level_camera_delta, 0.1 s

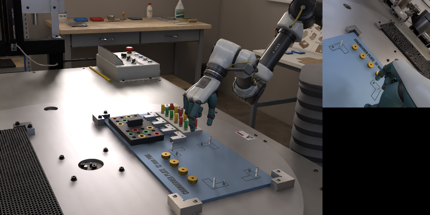R 131 432 1094, 0 100 0, -73 0 -68, 38, tips 15 9 125, 15 81 125, 6 43 74, -10 40 66, -22 39 60. Base. Camera 533, 1 33 94, 100 -4 0

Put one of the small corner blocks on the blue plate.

R467522545500520500497t500502500i500499500m500500500r500500499l501500499 B500500500
